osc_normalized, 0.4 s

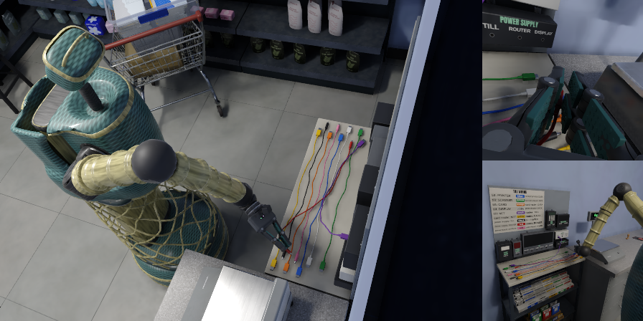R 777 -184 100, 82 -47 -31, -50 -87 0, 10. Base. Camera 1036 -681 1503, -31 46 -83, 92 35 -15

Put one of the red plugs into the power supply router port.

[0.184, 0.049, -0.037, -0.004, 0.003, 0.441, 1.00, 0.000, 0.000, 0.000]
